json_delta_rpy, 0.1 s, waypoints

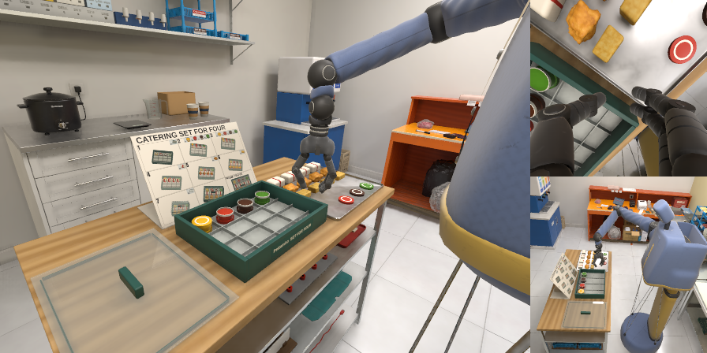R 612 -325 102, 1 0 -100, -80 -60 -1, 41, tips 0 -33 176, 15 31 178, -15 31 178. Base. Camera 132 407 471, 65 -66 -37, -71 -71 3

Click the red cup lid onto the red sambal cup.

{"arm": {"position": {"x": -32.4, "y": -93.9, "z": -0.9}, "rotation": {"roll": -0.2, "pitch": 0.3, "yaw": 1.1}, "thumb": {"thumb_x": 0.0, "thumb_y": -0.3, "thumb_z": 0.1}, "index": {"index_x": 0.0, "index_y": 0.2, "index_z": -0.7}, "middle": {"middle_x": 0.0, "middle_y": 0.8, "middle_z": -0.2}}}
